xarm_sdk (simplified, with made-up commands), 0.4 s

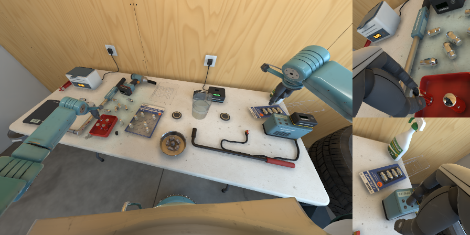R 479 -460 280, 0 0 -100, 41 -91 0, 17, tips 15 24 125, 15 69 126, 6 43 74. L 610 434 86, 2 1 -100, -90 -42 -2, 6, tips 15 -32 124, 16 -61 125, 7 -45 64. Base. Head -4 52. Camera 136 -5 637, 61 -4 -79, -7 -100 0
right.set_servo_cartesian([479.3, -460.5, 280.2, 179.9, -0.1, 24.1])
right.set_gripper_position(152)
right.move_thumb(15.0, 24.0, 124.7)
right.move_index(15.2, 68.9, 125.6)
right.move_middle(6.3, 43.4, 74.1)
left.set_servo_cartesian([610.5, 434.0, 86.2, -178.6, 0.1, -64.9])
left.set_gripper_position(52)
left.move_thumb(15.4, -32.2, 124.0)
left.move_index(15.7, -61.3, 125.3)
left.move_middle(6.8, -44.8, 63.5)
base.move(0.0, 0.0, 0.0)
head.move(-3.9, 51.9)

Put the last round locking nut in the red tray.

right.set_servo_cartesian([479.3, -460.6, 280.0, 179.9, -0.1, 24.2])
right.move_thumb(14.8, 24.0, 124.7)
right.move_index(14.9, 69.0, 125.6)
right.move_middle(5.7, 43.5, 73.9)
left.set_servo_cartesian([610.1, 433.6, 78.9, -178.4, 0.2, -64.9])
left.set_gripper_position(0)
left.move_thumb(17.7, -49.0, 118.2)
left.move_index(18.4, -44.4, 119.3)
left.move_middle(6.8, -44.8, 63.4)
